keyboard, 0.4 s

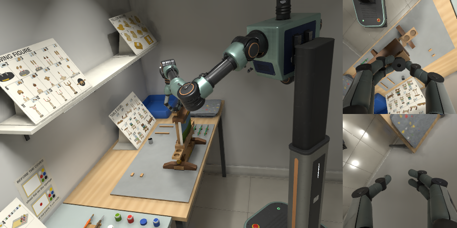R 439 631 1928, -13 89 43, -39 -45 81, 36, tips 0 -27 146, 12 26 146, -12 26 146. L -74 623 1397, 0 100 0, -86 0 -50, 21, tips 0 19 145, 12 -19 146, -12 -19 146. Base. Camera 992, -6 42 90, 99 15 0

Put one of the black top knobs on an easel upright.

L> a1 w2 e48 x15
